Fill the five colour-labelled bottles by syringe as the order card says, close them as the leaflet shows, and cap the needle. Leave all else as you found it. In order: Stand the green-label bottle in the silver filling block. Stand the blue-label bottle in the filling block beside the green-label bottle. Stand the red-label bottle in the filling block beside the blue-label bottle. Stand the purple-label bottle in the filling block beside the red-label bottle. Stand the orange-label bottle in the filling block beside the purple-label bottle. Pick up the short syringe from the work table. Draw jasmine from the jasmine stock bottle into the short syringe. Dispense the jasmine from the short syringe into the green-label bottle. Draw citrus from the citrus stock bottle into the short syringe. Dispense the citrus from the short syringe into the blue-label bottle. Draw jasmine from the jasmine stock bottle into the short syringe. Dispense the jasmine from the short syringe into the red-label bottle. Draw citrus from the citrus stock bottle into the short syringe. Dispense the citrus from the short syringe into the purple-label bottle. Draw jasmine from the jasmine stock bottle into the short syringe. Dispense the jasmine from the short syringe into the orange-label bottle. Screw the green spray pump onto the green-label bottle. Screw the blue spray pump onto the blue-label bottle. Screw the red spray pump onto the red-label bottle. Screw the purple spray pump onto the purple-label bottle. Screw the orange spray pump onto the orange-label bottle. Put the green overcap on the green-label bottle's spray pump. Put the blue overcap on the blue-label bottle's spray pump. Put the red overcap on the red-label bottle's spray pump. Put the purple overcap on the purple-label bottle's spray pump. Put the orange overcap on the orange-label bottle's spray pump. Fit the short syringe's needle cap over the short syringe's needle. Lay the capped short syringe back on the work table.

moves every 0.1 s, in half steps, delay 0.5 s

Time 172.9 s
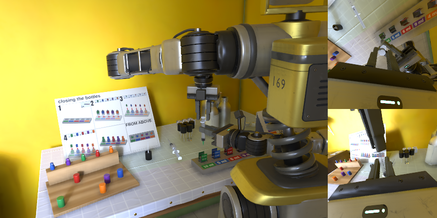C518 R533594473431501572572500569015e643588430 L534585472500600500593500463025e466527449

R544466588500522500500e502490528 L543466590515492496500
R544466588500522500500e500490529 L543466590515492496500
R544466588500522500500e497490529 L541466589516492494500
R544466588500522500500e495488533 L541466589518492495500
R542466587500522500500e492486533 L543464590518492495500
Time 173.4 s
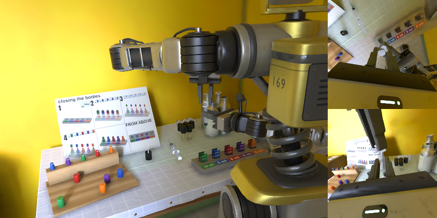C518 R538580482437501577577500563015e644586434 L539571481502600506594500466025e470521454

R542466587500522500500e489484534 L544464588518492495500
R542466587500522500500e488484535 L541464589517492497500
R544466588500522500500e487482537 L541464589517492497500
R544466588500522500500e486480539 L543464590518492495500
R543464585500522500500e484478538 L543464590519492496500
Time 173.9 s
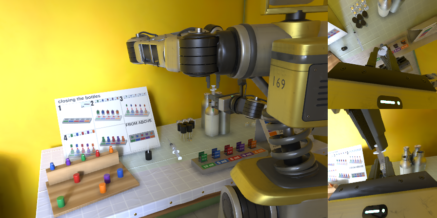C518 R550570507454501589589500546015e644583442 L550561506506598520596500473025e483517464

R543464585500522500500e481476538 L541464589518492498500
R542468584500522500500e481474538 L539466588518492498500
R541476579500520500500 L538474582516492499500
R532488566500516500500 L530488569514494497500
R519512540500510500500 L519512542510496500500
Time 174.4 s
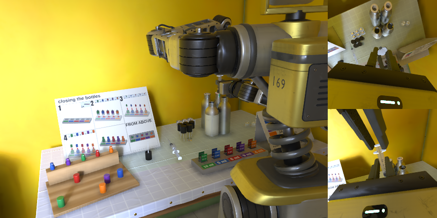C518 R561561531473501596596500527015e641579452 L562551530507594534598500481025e499512471

R509528516 L506528519
R501522503 L501520506503500499500
R500506500 L501506503
hold
hold
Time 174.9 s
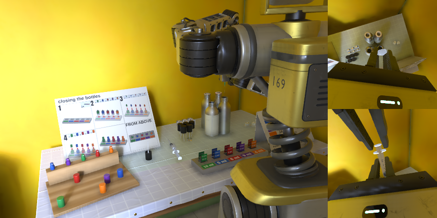C518 R573554554493501600600500507015e636572462 L573544553506587548599500488025e522509474

R500518500 L501520498
R500538500 L501542498
R500556500 L500558500
R500564500e499510487 L500562500500500500497
R501568498e498508489 L500566500
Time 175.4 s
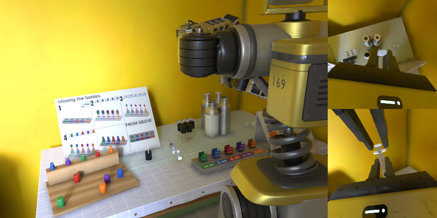C518 R573558555493501600600500507015e636573461 L573548554506587549599500489025e522510474

R501564498e493508488 L500566500
R498558499e492508490 L500556500
R500544500 L500544500
R500524500 L500526500
hold
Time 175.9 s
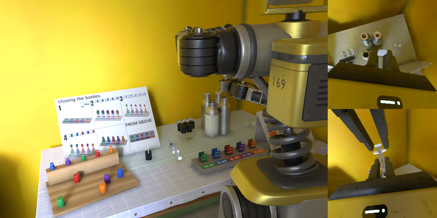C518 R573569555493501600600500507015e635575458 L574559554506587550599500489024e521516474

hold
R500500500 L498500499500500500486
hold
hold
hold
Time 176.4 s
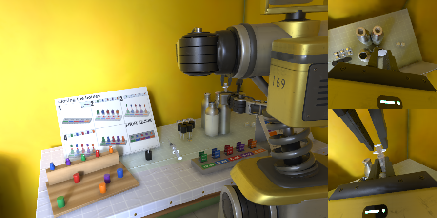C518 R573582555493501600600500507015e634577456 L574572554506587550599500489022e521522474

L500498500
R500504500 L500496500
R500508500 L500492500
R500512500 L500488500
R503514499 L502486501
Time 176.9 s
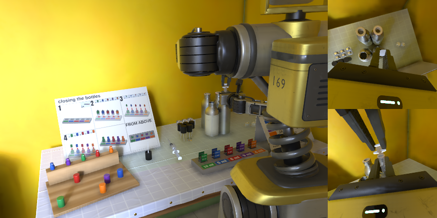C518 R573582555493501600600500507015e634577456 L573572554506587550599500489015e521522474

R503514499 L502486501
L502486501
L500486500
L500486500
L503486499
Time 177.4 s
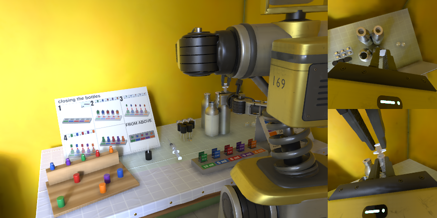C518 R573582555493499600600500507015e634577456 L573572554505587549599500489015e521522474

L503486499
L503486499
L501482498
L501482498
L501484498
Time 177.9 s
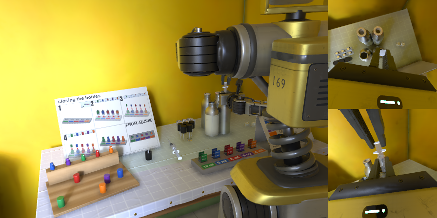C518 R573582555493499600600500507015e634577456 L573571554505587549599500489015e521521474

L501486498
L501486498
hold
L501488498
L501488498
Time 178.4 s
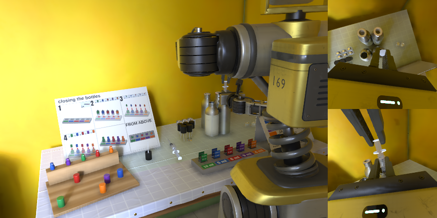C518 R573581555493498600600500507015e634577456 L573569554505587549599500489015e521520474

hold
hold
hold
hold
L500488500
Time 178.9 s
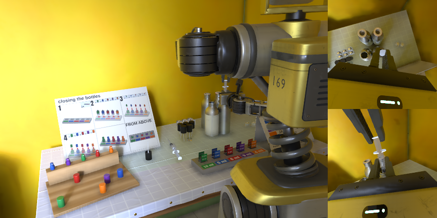C518 R573581555493498600600500507015e634577456 L573567554505587549599500489015e521520474

R501514498 L500482500
L500482500
L501484498
hold
L500488500
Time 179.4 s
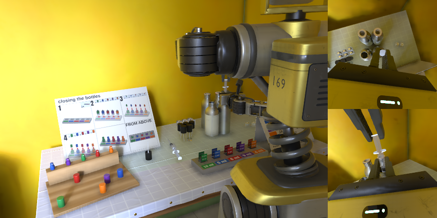C518 R573582555493499600600500507015e634577456 L573567554505587549599500489015e521519474

R501516498 L500490500
R501514498 L500494500
R501510498
R501508498 L500506500500500500510
L500508500
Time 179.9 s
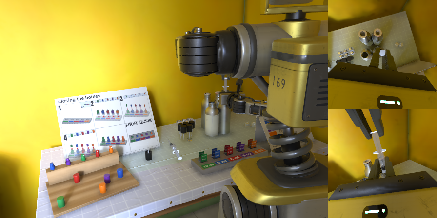C518 R573581555493498600600500507015e634577456 L573565554505587549599500489015e521518474

R500502500
hold
R500494500 L498500499
R500474500 L498476499
R500448500 L500448500
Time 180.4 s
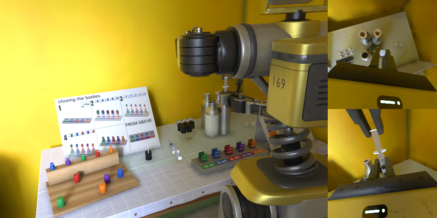C518 R573582555493500600600500507015e634577456 L574564554506587550599500489024e521518474

R500426500500502500500 L500428500
R500416500e505486521 L500418500
R498412499500500500500e507482524 L499416497
R497422491500498500500e508484517 L498422489500502500500
R487456459500488500500e519500496 L488458458494508501500
